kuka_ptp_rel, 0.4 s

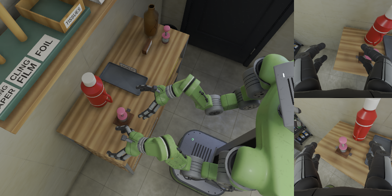R joints -28 -10 59 102 41 -117 128, 526 51 1054, 71 42 -56, 51 -86 0, 126, tips 18 -74 146, 18 74 146, -18 75 146, -18 -74 146. L joints 10 -18 78 97 50 -134 140, 534 277 1090, 77 13 -63, 17 -99 0, 90, tips 18 53 146, 18 -53 146, -18 -52 146, -18 52 146. Torso joints 607. Base. Camera 343 388 1954, 17 -37 -91, -90 -43 1

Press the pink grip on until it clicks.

R: PTP_REL {A1 0.01, A2 -0.17, A3 0.08, A4 0.17, A5 0.08, A6 -0.13, A7 0.07}
L: GRIP(90.2)
